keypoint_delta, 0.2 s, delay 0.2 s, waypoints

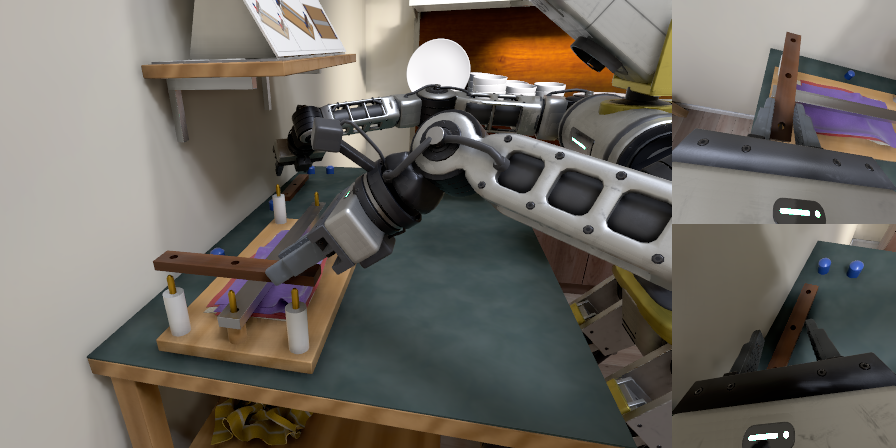R -119 279 1016, -28 64 71, 93 0 37, 60. L -61 214 394, -77 60 20, 25 0 97, 27. Base. Camera 342, -1 39 92, 100 3 0

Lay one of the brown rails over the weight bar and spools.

R496511505502500500502499500 L494506498492499475505499527 B500500500
